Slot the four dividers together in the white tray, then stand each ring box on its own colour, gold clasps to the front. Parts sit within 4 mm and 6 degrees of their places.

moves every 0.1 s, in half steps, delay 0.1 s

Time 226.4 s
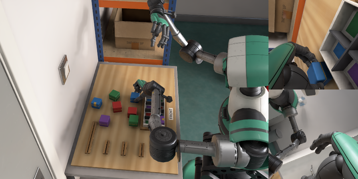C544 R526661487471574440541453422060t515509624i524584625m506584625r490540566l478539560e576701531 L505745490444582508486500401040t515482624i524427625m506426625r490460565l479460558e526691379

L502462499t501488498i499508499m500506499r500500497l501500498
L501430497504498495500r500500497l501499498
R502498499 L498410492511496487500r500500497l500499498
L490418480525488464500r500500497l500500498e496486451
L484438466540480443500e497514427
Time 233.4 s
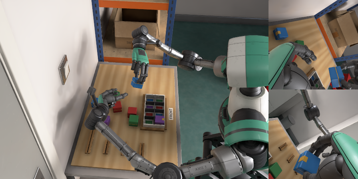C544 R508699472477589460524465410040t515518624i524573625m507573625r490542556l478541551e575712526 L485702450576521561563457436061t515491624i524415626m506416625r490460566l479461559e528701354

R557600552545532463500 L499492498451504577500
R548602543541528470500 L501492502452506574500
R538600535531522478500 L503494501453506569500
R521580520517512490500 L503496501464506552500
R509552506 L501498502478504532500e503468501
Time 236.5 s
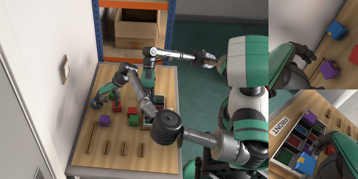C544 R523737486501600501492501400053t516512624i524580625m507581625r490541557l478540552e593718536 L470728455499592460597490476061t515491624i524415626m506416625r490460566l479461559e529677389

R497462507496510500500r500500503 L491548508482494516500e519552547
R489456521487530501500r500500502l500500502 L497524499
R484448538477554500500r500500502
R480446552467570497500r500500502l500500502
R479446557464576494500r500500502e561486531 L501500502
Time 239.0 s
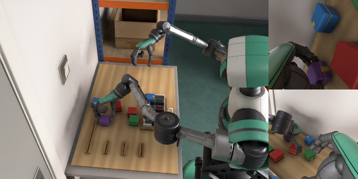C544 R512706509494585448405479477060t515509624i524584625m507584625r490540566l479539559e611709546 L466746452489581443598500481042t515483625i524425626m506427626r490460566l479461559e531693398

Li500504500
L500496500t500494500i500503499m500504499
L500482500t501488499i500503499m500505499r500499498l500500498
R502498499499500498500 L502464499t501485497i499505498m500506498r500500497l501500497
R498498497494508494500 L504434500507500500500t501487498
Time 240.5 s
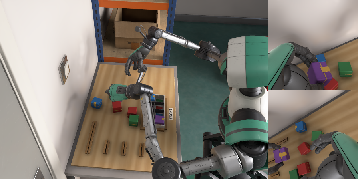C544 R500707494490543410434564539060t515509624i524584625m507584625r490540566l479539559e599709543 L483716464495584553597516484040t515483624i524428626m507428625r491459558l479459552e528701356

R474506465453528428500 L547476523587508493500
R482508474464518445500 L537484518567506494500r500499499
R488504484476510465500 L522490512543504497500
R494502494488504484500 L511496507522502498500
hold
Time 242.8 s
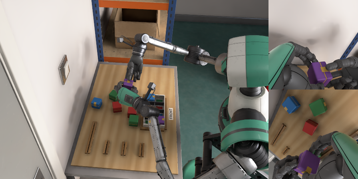C544 R495709478485522404482595524043t515517624i524575625m507575625r490540566l479539559e583710533 L492710470500540592597521491040t515483624i524428626m507428625r490458556l478458551e539723346

Rt500502500i500499500m500499500
Rt501507499i499498499m499498499r500500499l500500499
Rt501511498i499496499m499497498r500500497l500500497
Rt501512498i499495499m500495498l501500497
Rt501512498i500493499m500494499r500500497
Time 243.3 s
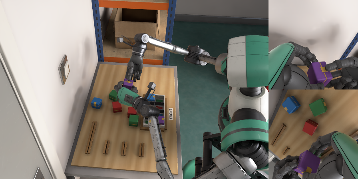C544 R495709478485522404482595524040t515518624i524573625m506574625r490540564l479539558e583710533 L492710470500540592597521491040t515483624i524428626m507428625r490458556l478458551e539723346

Rr500500497l501501497
hold
Rr500500497
Ri499494499r500500497l500500498 Lt501490499i500505499m500505499r500499500
Lt500497500i500502500m500502500
Lt500501500i500499500m500499500r500501500
Rr500501498l500501498 Lt500501500i500498500m500499500r500501500
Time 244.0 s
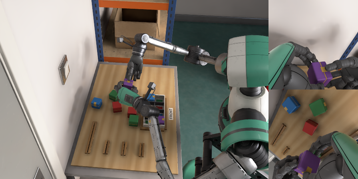C544 R495709478485522404482595524040t515519624i524573625m506573625r490540558l479540553e583710533 L492710470500540592597521491041t515484625i524428626m507428626r490457556l478458551e539723346

Lt500502500i500498500m500498500
Lt500502500i500498500m500498500
Rm500494498r499501499l500501499 Lt500505500i500493500m500493500r500500501l500501501
Lt500508500i500489500m500490500r500502503l501503503
Lt500505500i500491500r500501506l500501504
Rr500502499 Lt500502500l500501503
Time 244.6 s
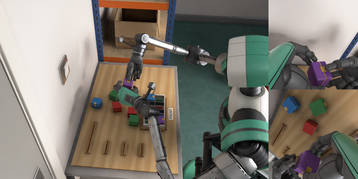C544 R495709478485522404482595524040t515519624i524573625m507573625r490541556l478542551e583710533 L492710470500540592597521491058t515490625i524418626m507418626r490459558l479460552e539723346

Lr500500503l500500506
Lr500500502
Lr500500502
Li500501500r500500502
L501498497r500500502
L502494487r500500502
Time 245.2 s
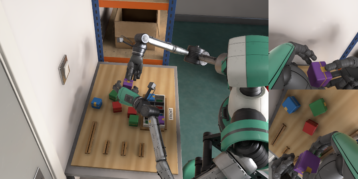C544 R495709478485522404482595524040t515519624i524573625m507573625r490543556l478542551e583710533 L492710470500540592597521491061t515491625i524415626m507416626r490460564l478461559e539723346

R502498503502500499500 L499490475
R503496512 L488482458
R508494521505500504500 L473476448e501464455
R517496520522494517500 L448476454e494456464
R528502511542486530500 L432482469
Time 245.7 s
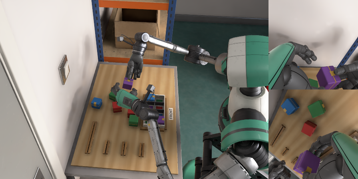C544 R495708480485523404481595526040t515519624i524573625m507573625r490543556l478542551e584709534 L490707463500540592597521491060t515491625i524416626m507416626r490460566l478460559e540719340

R536506497557478540500 L439488481
R539510488564472543500 L459492490
R541510482567466541500 L481496495
R540512478566460539500e522482517
R540514478566454535500e516480514
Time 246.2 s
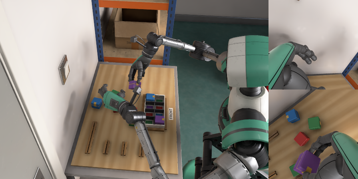C544 R504712481488562422445561557040t515519624i524573625m507573625r490543556l478542551e591706540 L477704458500540592597521491060t515491625i524416626m507416626r490460566l478460559e538712338

R540514478564450529500
R539514479563446522500
R538516477562442516500
R539518476563440511500
R539522476560440506500
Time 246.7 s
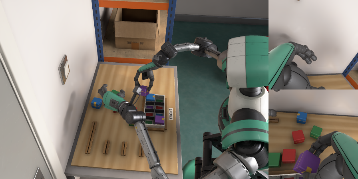C544 R514717477495593464411512543040t515519624i524573625m507573625r490543556l478542551e593702542 L477704458500540592597521491060t515491625i524416626m507416626r490460566l478460559e538712338

R532536480547450500500t500511498
R523552488533464496500
R513554494517480497500 L500500500
R504542500
R502522499500500500500
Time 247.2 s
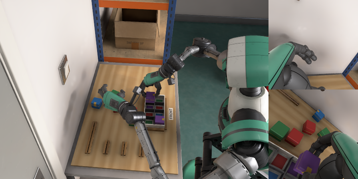C544 R522727474500600500400500508040t515518624i524573625m507573625r490543556l478542551e592703541 L477704458500540592597521491060t515491625i524416626m507416626r490460566l478460559e538712338

hold
hold
R500500500
hold
R500506500
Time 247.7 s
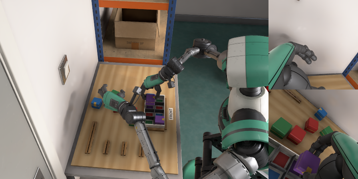C544 R522731474500600500400500508040t515518624i524573625m507573625r490543556l478542551e592704541 L477704458500540592597521491060t515491625i524416626m507416626r490460566l478460559e538712338

R500510500499500503500
R500518500e509500504
R500524500
R501530502
R501536502
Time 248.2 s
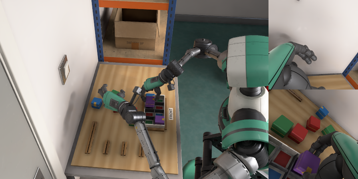C544 R522735474499600500400499508040t515518624i524573625m507573625r490543556l478542551e594705542 L477704458500540592597521491060t515491625i524416626m507416626r490460566l478460559e538712338

R500534500
R500526500
R502514499
hold
hold
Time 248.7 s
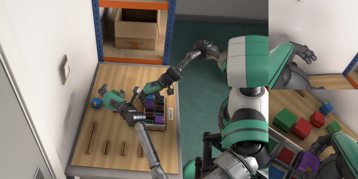C544 R522741474499600499400499508040t515518624i524573625m507573625r490543556l478542551e596707542 L477704458500540592597521491060t515491625i524416626m507416626r490460566l478460559e538712338

R500500500
Rt500509499i500496499m500496499 L501500497499500498500
R500502500t500503500i500499500m500499500 L500504493501498490500
Rt500499500i500501500m500501500 L501508483505498478500
Rt500499500i500502500m500502500 L500520465508498455500
R500500500t500499500i500502500m500503500 L498528447508500436500
R500486500t500498500i500503500m500503501 L499532437508500425500
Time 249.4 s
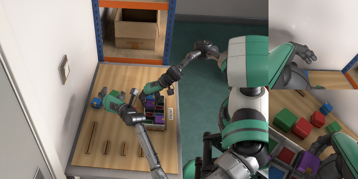C544 R522742474499600499400499508043t515516624i524574625m507573625r490543556l478542551e596707542 L478706454505536593600505493060t515491625i524416626m507416626r490460566l478460559e539711335

R500470500t500495500i500506500m500508501r500499501l500499501 L501534436508502420500
R500458500t500493500i500509500m500509500r500499502 L502536438505504420500
R499456498r500498506l500499504 L502536438503508421500e508492486
R495464496502500499500r500499504l500499504 L502534438501510422500
R484472489506500499500t501499500r500499503l501499506 L502530442500510427500
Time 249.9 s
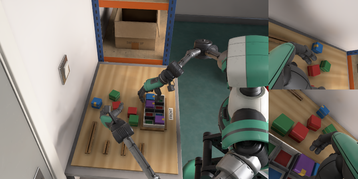C544 R522735474499600500400499508058t514510624i524583625m507583625r490541558l478541552e594705542 L479715438526519595580441490060t515491625i524416626m507416626r490460566l478460559e542708328

R453486465521502496500r500498503 L502524457499508444500
R422496442535502495500r500498503l501499504e373490416 L502516473499508463500
R406510426542502496500r500499503l500500502e367482389 L499508487
R408518430542500496500e390482385 L499504494501502494500
R436522450531500497500r500501501e431488414 L500498500500500500500
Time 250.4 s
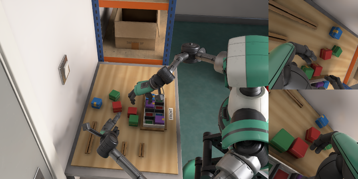C544 R508732465503598520400501509060t515509624i524584625m507584625r490539564l479539559e572703526 L480719428537504593547413485060t515491625i524416626m507416626r490460566l478460559e542708329

R468524475516500500500r500501501
R489516493r500501501
R497506499501500502500
Rr500500501
L502500499
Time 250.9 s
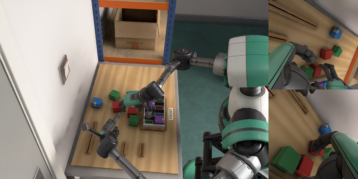C544 R499736459504594534400501510060t515509624i524584625m507584625r490540565l478539559e562702514 L480719428537504593547413485060t515491625i524416626m507416626r490460566l478460559e542708329

R501502502t500503500i500497500m500497500
R501516509t500505500i500495500m500495500
R499532514501500502500i500495500
R500538516t500504500i500495500m500495500
R503532512t500504500i500495500m500495500
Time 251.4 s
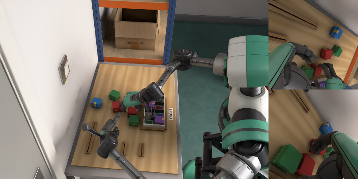C544 R499739460503594534400500510052t515513624i524580625m507580625r490540566l478539559e563703515 L480719428537504593547413485060t515491625i524416626m507416626r490460566l478460559e542708329

R502520508t500504500i500495500
Rt500504500i500495500m500496500
Rt500504500i500495500m500496500
Rt499500500i499500500m500496500
Rt500501500i499500500m499500500
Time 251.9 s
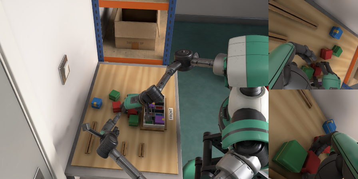C544 R499744462503594535400500510042t515517625i524573625m507574625r490540566l478539559e565705517 L480719428537504593547413485060t515491625i524416626m507416626r490460566l478460559e542708329

Rt500506499i500498500m500499500r500500499
Rt501511498i500495499m500497499r500500497l501500498
R500496500t501513498i500494499m500495499
R500482500r500500497l501500497
R500464500498500501500i499493499m500494498r500500497
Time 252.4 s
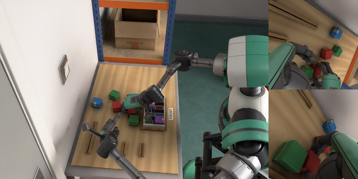C544 R499743462503594535400500510040t515519624i524573625m506574625r490540563l479539557e565705517 L480719428537504593547413485060t515491625i524416626m507416626r490460566l478460559e542708329

R501434502493502504500r500500497l500500498e498472508 L500498500
R503410505485504509500r500500497l500500498
R508414516460510520500
R512434528438514529500r500501497l500501498 L502498503499500498500
R516450537422518534500 L509498515499502491500
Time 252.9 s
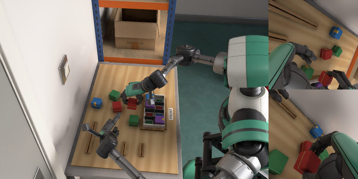C544 R500726463495599516401492515040t515518624i523573625m507573625r490540559l479540554e567701521 L480719428537504593547413485060t515491625i524416626m507416626r490460566l478460559e542708329

R517454539417520532500l500501498e608534581 L518494533500504484500
R516458537413520530500e617528572 L535490565499506468500
R515458536413518527500r499501499l500501498 L549486592497510453500
R514462534413516523500 L556484607497514445500
R513466532418512520500 L554484603495516447500
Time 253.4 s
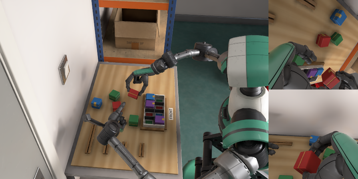C544 R503714469467579448409488540040t515518624i523573625m507573625r490541557l478541552e594709541 L488717443542495590521403484060t515491625i524416626m507416626r490460566l478460559e537708337

R509476523437508515500r500501499 L544488579497512460500
R506484513460504511500 L528490549499508475500
R502492503482502504500 L513496520500504488500
hold
hold
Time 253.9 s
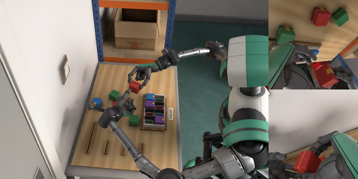C544 R504708472458549423412499547040t515518624i523573625m507573625r490542556l478542551e612710546 L496714458547484587494401485060t515491625i524416626m507416626r490460566l478460559e531709352

R500500500500500500500
hold
hold
hold
L501498497
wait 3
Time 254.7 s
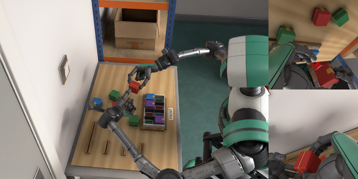C544 R504708472458549424412499547040t515518624i523573625m507573625r490542556l478542551e612711546 L496714457547484587494401485060t515491625i524416626m507416626r490460566l478460559e531709352

L507500519501500497500t500496500i500504500m500505500e496496509
L513500537501500494500e494498520
L517496543502500496500t500496500m500505500
L516494534t500496500i500505500m500506500
L511494519t500496500i500506500m500505500
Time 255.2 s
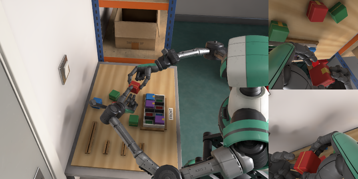C544 R504708472458549424412499547040t515518624i523573625m507573625r490542556l478542551e612711546 L498713464547482587491402484052t515487625i524420626m507421626r490460566l478460559e530709355

Lt500496500m500506500
Lt500496500i500507500m500506500
Lt500496500i500507500m500506500
Lt500501500i500507500m500500499
Lt500496499i499503499m500502499
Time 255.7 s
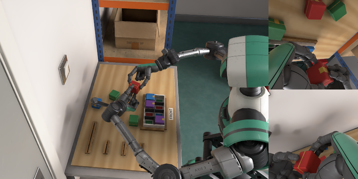C544 R504708472458549423412499547040t515518624i523573625m507573625r490542556l478542551e612711546 L499713466546482587492402484041t515484625i524428626m507428626r490460566l478460559e530709356

Lt500490498i499504498m499504498r500500498l500500499
Lt501485498i499505498m499506499r500500497l501500497
Lt501487498
Li499507499r500500497
Lt501489498m500507498r500500497l500500498
Ll500500498
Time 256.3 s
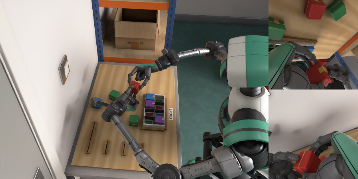C544 R504708472458549423412499547040t515518624i523573625m507573625r490542556l478542551e612711546 L499713466546482587492402484040t515482624i524428625m506428626r490460563l479460556e530709356

Rt501509499i499495499m500496499r500501500 Lr500500497l500500498
Rt500503500i500498500m500499500 Lm500506498l500499498
Rt500499500i500501500m500501500r500499500 Lr500499497l500499498
Rt500499500i500502500m500502500r500499500
Rt500498500i500502500m500502500 Lt500488499l500499498
Rt500498500i500502500m500503500 Lr499499499
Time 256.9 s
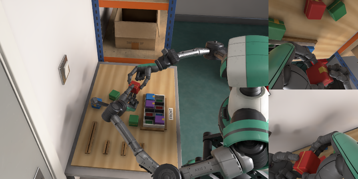C544 R504708472458549424412499547043t516516624i523574625m507575625r490542556l478542551e612711546 L499713466546482587492402484040t515483624i524428626m506428625r491459558l479459553e530709356

Rt500495500i500506500m500506500r500500501l500499501
Rt499493500i500509500m500508500r500498503
Rt499495500m500507500r500499506l501498505 Lr500499499
Rl501499504
Rr500500503l501498504
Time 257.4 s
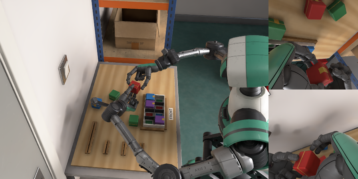C544 R504708472458549424412499547059t515510625i524583626m507583625r490540561l479540554e612711546 L499713466546482587492402484040t515483625i524429626m506428625r490458556l478459551e530709356

Rr500500502l500500504
Rr500500502l500500504
Rr500500502
Rr500500502
Rr500500502
R501498502
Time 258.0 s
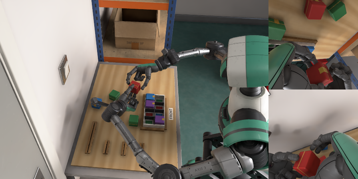C544 R504708472458549424412499547060t515509625i524584625m507584625r490540565l479539560e612711546 L499713466546482587492402484040t515483625i524429626m506428625r490458556l478459551e530709356

R506492510
R511484522 L499500498
R512470542e535458519 L495502489499500503500
R505460562 L492504479499500510500
R487454574 L502504480499498533500
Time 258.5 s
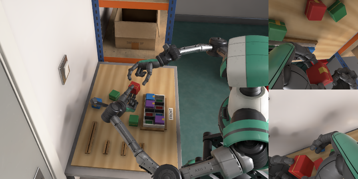C544 R505704479458549424412499547060t515509625i524584625m507584625r490540566l479539560e615706548 L498713464547483587493401484040t515483625i524429626m506428625r490458556l478459551e530709356

R468456571 L514504489496496559500
R470466554 L528502499495498580500
R479480534 L535500507494504590500e507470454
R491490515 L541500513495510595500
L542500514494518593500
